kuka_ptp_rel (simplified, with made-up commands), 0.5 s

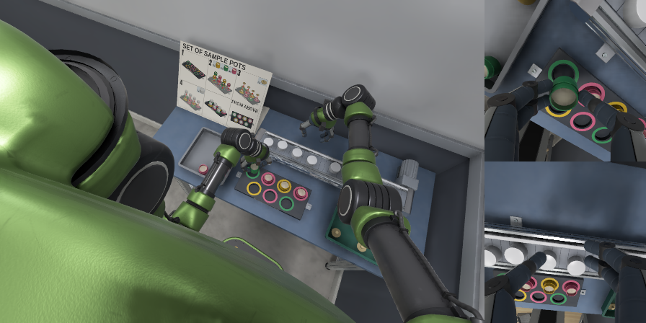R joints -20 41 46 40 -88 88, 636 58 151, 0 0 -100, 35 -94 0, 50, tips 0 -34 145, 12 33 147, -12 33 147. L joints 5 -13 109 33 -74 122, 424 196 86, 0 1 -100, 64 -77 -1, 32, tips 0 25 145, 12 -24 146, -12 -25 146. Torso joints 824. Base. Camera 85 35 928, 36 23 -91, 55 -84 0

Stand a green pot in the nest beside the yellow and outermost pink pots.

R: PTP_REL {A1 0.01, A2 0.07, A3 -0.14, A4 0.01, A5 0.04, A6 -0.05}
R: GRIP(50.1)
L: PTP_REL {A1 -23.91, A2 -0.62, A3 -0.41, A4 -11.93, A5 11.49, A6 22.99}
L: GRIP(17.5)
